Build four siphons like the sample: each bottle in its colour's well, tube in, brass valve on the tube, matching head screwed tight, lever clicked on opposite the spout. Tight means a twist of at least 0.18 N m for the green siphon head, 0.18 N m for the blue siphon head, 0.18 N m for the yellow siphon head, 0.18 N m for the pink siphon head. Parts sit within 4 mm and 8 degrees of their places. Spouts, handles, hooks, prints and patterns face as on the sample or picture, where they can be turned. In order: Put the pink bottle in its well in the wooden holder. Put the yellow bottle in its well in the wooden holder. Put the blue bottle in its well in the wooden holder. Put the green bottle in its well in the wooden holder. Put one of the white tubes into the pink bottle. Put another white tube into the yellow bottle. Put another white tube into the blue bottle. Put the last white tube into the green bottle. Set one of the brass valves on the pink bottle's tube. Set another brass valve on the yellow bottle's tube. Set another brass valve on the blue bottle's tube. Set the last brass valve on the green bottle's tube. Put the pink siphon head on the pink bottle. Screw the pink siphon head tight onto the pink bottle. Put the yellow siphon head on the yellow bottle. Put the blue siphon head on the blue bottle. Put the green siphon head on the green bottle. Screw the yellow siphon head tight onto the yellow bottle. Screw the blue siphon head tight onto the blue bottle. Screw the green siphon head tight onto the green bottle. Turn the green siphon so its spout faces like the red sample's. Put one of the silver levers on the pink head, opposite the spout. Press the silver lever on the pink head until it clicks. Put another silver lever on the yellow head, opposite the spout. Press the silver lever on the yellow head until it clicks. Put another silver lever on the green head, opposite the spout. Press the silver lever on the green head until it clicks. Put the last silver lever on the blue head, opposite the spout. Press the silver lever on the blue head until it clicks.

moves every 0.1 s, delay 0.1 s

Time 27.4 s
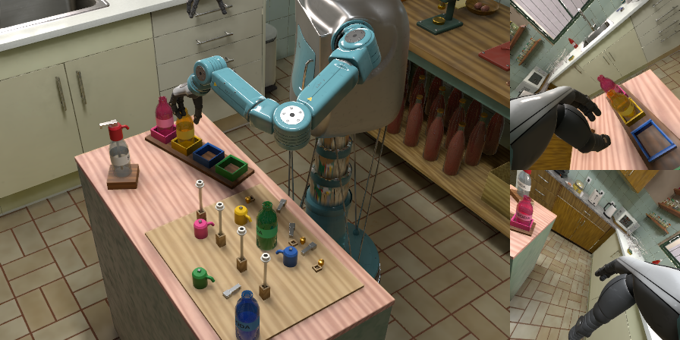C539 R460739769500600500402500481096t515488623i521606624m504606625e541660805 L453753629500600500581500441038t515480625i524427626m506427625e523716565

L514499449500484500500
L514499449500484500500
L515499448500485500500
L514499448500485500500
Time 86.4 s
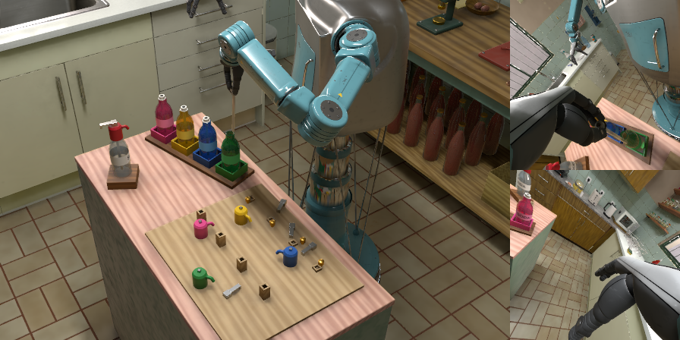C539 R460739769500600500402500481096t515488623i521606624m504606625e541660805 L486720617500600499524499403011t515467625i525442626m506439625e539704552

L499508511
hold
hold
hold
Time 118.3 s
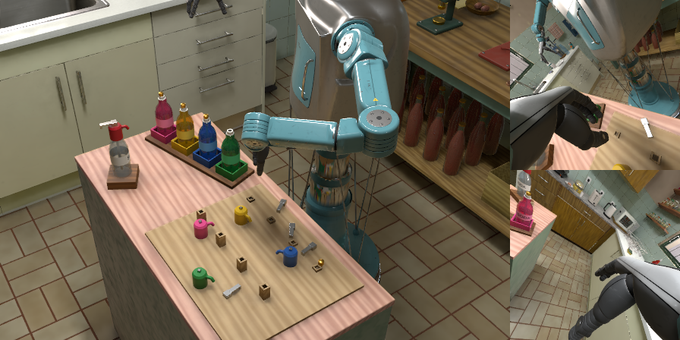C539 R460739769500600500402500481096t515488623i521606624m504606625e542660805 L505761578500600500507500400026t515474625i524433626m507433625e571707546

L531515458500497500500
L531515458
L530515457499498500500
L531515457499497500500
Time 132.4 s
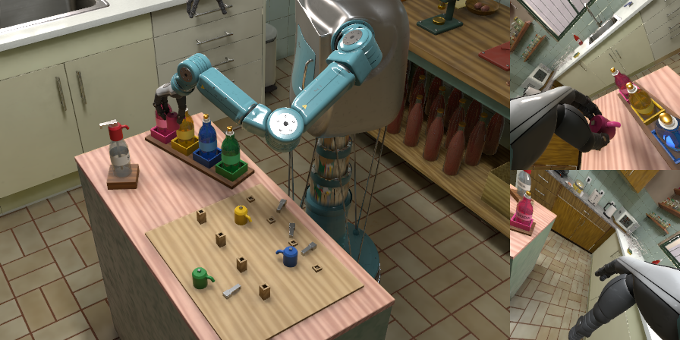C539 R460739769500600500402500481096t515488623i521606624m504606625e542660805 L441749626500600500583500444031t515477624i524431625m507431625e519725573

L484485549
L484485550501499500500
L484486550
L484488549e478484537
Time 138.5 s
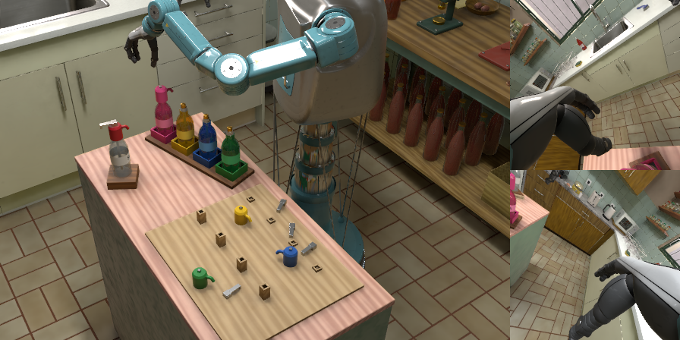C539 R446739783499600500403499476096t515489624i521604625m504605625e527660822 L416736680500600500587500450049t515485624i524421625m507421625e486714621

R498503475500484509500t500512500i500489500m500488500 L506511492500482500500
R499505474500483509500t500504500i500498500m500499500 L506511493500484500500
R499505473500483509500t500513500i500493500m500496500 L505509494500486500500
R499505473500483509500t500503500i500498500m500497500 L505509495500487500500
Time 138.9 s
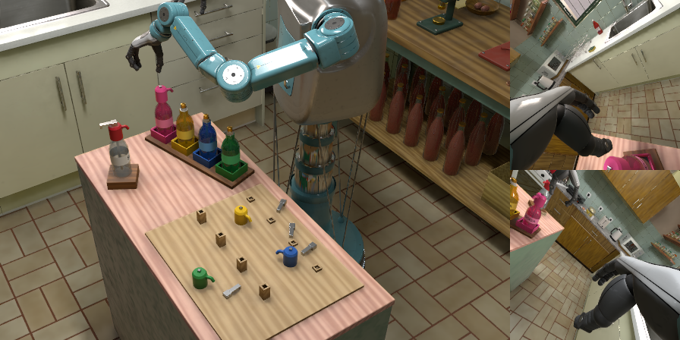C539 R445740772486599499413487453073t515503624i521591626m504592625e525666825 L419741677499600500597501474052t515487624i524420625m507419625e488718619

R499505473500483509500t500509500i500495500 L505509494500486500500
R499505474500483509500t500497500i500501500m500498500 L505511494500484499500
R498505474499483509500i500501500 L505513493500482499500
R498505474499484509500 L505514494500482500500
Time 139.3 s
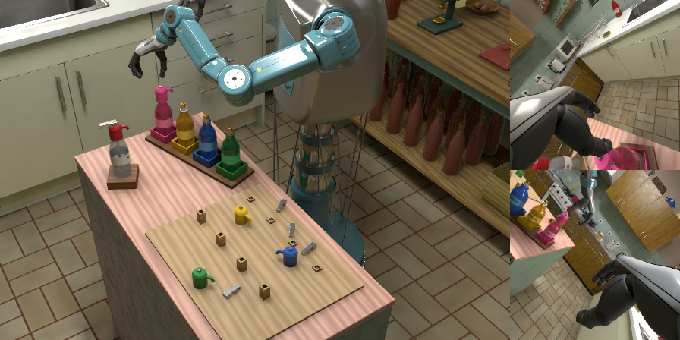C539 R443742760473596493430476432064t515509625i521587626m504588625e520674827 L421745674500600500600500497052t515487624i524420625m507419625e489721619

R499505474500484509500 L505514495500482500500
R499505474500483509500 L504515497500485500500
R498506474500483509500 L502515498499489500500
R498506474500483509500 L500511499
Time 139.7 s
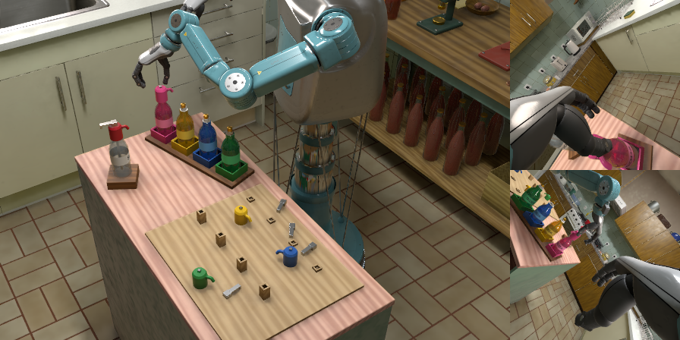C539 R442744748463592485453468418067t515506625i521588626m504588625e514682828 L423751672500600500598500521052t515487624i524420625m507419625e490725621

R498506474500484509500
R498506475500484509500e495571498 L500500500500500500500
R497505476500484509500e497579492
R498504474500482509500e492564485
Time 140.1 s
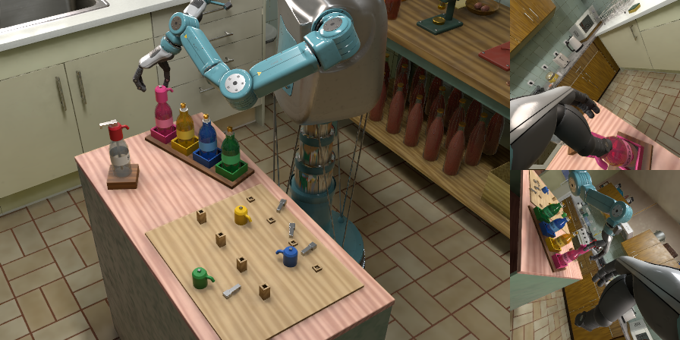C539 R441747737457587476478464409067t515506625i521588626m504588625e509702828 L423753672500600500597500524052t515487624i524420625m507419625e490726622

R498505473500482509500
R498506473500483510500
R497507474500483510500
R497507474500483509500
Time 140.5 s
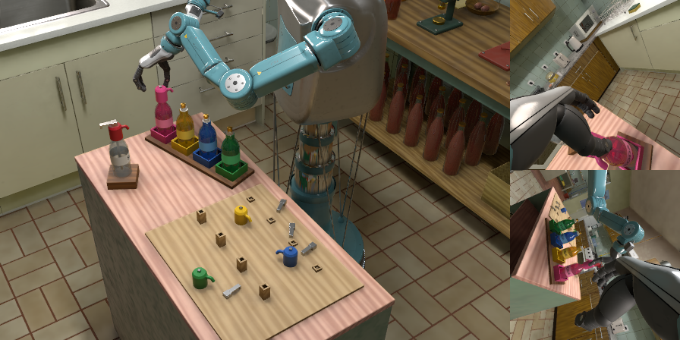C539 R440749725453580464507462408067t515506625i521588626m504588625e504724820 L423753672500600500597500524052t515487624i524420625m507419625e490726622

R497507474500483509500
R497508475500483510500
R497509475500483510500
R496510475501484509500
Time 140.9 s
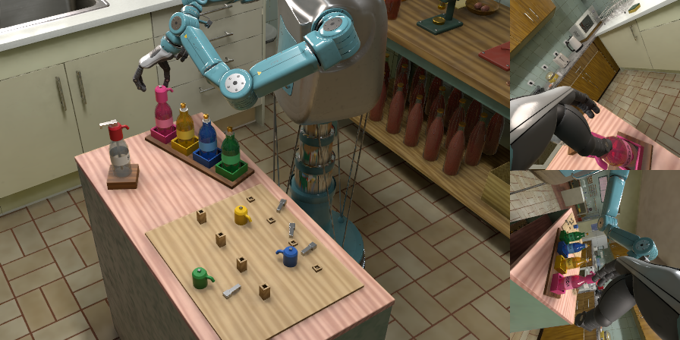C539 R439752713453574451536465413067t515506625i521588626m504588625e497736810 L423753672500600500597500524052t515487624i524420625m507419625e490726622

R496510475501484509500
R496510476500483509500
R496510476500483509500
R495511476500484509500
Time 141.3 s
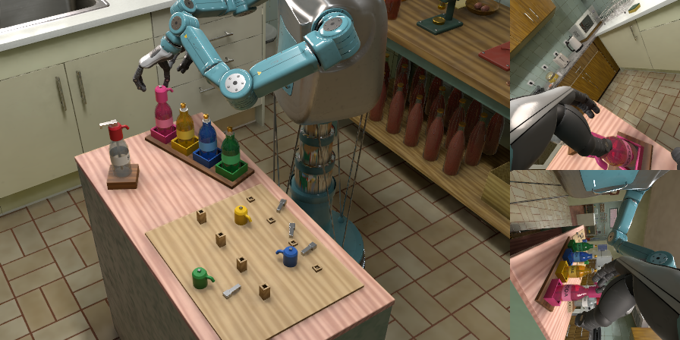C539 R437756702457568440560472425067t515506625i521588626m504588625e490743798 L423753672500600500597500524052t515487624i524420625m507419625e490726622

R495512476500484509500
R495513477500483509500
R495513477501483509500
R495513477501484509500
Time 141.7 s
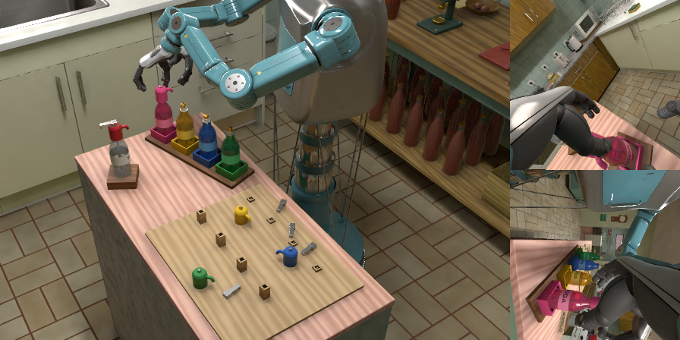C539 R435761692465563430580481443067t515506625i521588626m504588625e482745785 L423753672500600500597500524052t515487624i524420625m507419625e490726622

R494514477500484509500
R494515478500484509500
R494514479500484509500
R494514479500486508500
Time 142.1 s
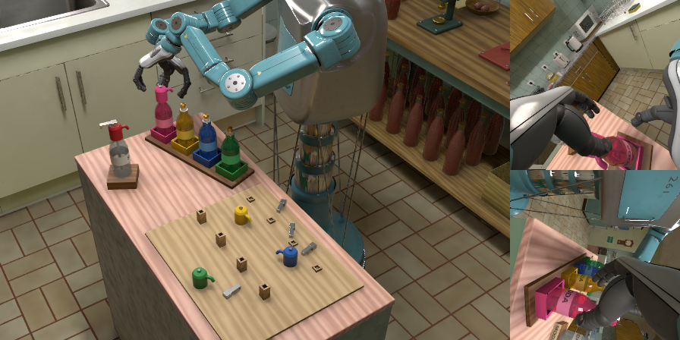C539 R433767682475559423593493465067t515506625i521588626m504588625e475744771 L423753672500600500597500524052t515487624i524420625m507419625e490726622

R495514480501490506500
R495515480501494503500
R495515479t500502500i500498500m500497500
R496515479t500504500i500496500m500495500
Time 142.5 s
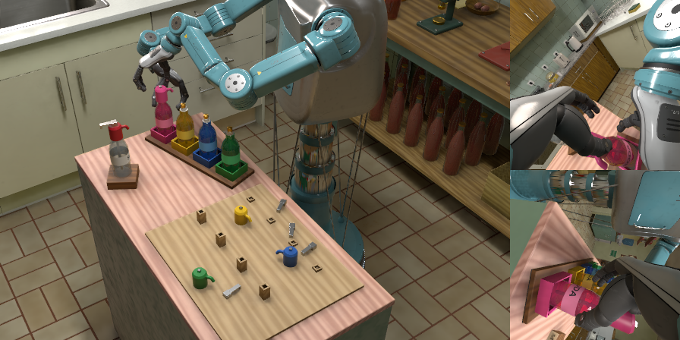C539 R431773673482557420598500478067t515506625i521588626m504588625e471741758 L423753672500600500597500524052t515487624i524420625m507419625e490726622

R496513482t500504500m500495500
R498508490t500504500i500496500m500495500
R499502497t500504500i500496500m500495500
Rt500499500i500496500m500495500
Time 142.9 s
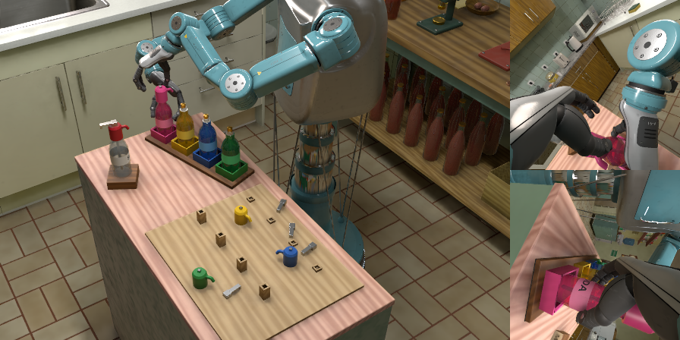C539 R430778667482557420597500477058t515510625i521583626m504582625e470739748 L423753672500600500597500524052t515487624i524420625m507419625e490726622

Ri500495500m500495500
Ri500495500m500495500
Ri500495500m500495500
Ri500494500m500495500
